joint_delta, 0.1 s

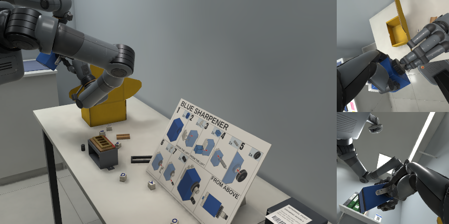R joints 55 49 -100 101 48 88 3, 430 19 351, 7 97 24, -11 -23 97, 8, tips 16 34 123, 24 56 125, 6 61 125, -14 43 56. L joints 91 58 -77 121 100 -96 77, 430 79 354, -62 20 -76, -78 -5 62, 51, tips 14 -15 123, 27 -82 125, 6 -83 125, -16 -84 121. Torso joints 773. Base. Camera -532 -1047 661, 81 46 -37, 50 -86 3

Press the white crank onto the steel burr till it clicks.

R499502500501499501500501t500498499i500500500m500501500r500500500 L500502501501501499499485t506446476i497536490m500521495r501508499 B500500500
